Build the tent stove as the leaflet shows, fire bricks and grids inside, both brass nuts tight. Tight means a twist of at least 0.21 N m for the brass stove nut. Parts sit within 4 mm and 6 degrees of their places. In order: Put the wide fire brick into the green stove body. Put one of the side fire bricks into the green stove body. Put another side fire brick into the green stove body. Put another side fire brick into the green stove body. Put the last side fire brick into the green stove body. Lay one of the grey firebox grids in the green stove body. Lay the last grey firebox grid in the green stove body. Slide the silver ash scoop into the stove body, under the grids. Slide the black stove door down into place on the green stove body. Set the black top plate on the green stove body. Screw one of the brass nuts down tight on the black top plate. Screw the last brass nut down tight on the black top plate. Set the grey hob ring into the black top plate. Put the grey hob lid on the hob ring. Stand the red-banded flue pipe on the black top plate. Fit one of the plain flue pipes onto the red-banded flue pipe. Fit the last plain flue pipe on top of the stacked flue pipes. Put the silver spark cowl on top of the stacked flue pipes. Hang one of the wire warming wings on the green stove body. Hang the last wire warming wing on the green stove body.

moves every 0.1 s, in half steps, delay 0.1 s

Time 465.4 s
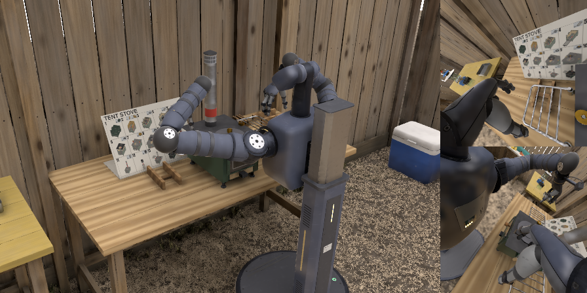C527 R560699723510599495418505443091t515494624i523600625m506600625r490540566l479539559e625694783 L456703687500600500598500482087t515505624i524402626m506402626r490460566l478461560e451682613

hold
hold
hold
hold
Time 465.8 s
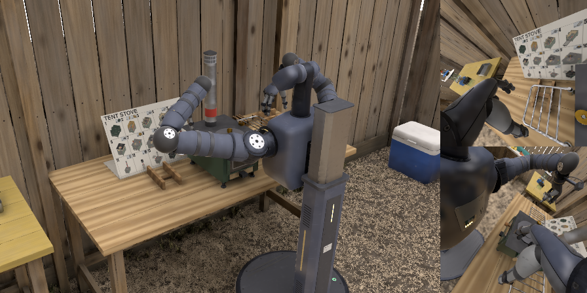C527 R560699723510599495418505444091t515494624i523600625m506600625r490540566l479539559e625694783 L456703687500600500598500482087t515505624i524402626m506402626r490460566l478461560e451682613

done
